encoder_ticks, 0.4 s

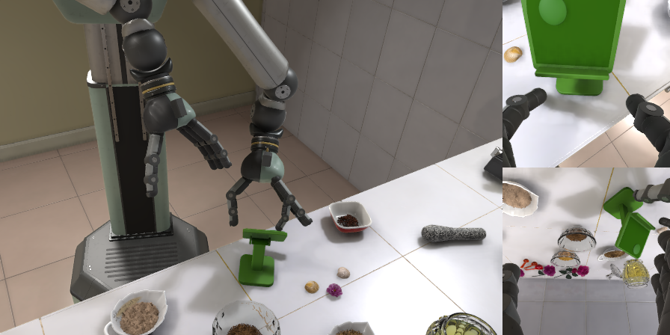R joints 108 -2 -117 91 -48 -15 64, 605 137 215, 52 26 -82, -49 87 -4, 126, tips 0 -75 145, 23 74 147, 0 74 147, -23 74 147. L joints 99 -15 142 106 53 -50 -108, 606 280 79, 71 -20 -68, -28 -96 0, 77, tips 0 49 145, 23 -102 130, 0 -46 147, -23 -102 130. Torso joints 847. Camera 1257 89 718, -78 20 -60, 20 98 7
3279,2023,716,3087,1499,1873,2772,126,0,-75,145,23,74,147,0,74,147,-23,74,147,3173,1878,3661,3255,2650,1477,821,77,0,49,145,23,-102,130,0,-46,147,-23,-102,130,847

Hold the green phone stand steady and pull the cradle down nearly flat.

3278,2023,715,3088,1499,1871,2772,126,0,-75,145,23,74,147,0,74,147,-23,74,147,3109,1902,3699,3119,2510,1503,938,80,0,50,145,23,-103,128,0,-48,147,-23,-103,128,848
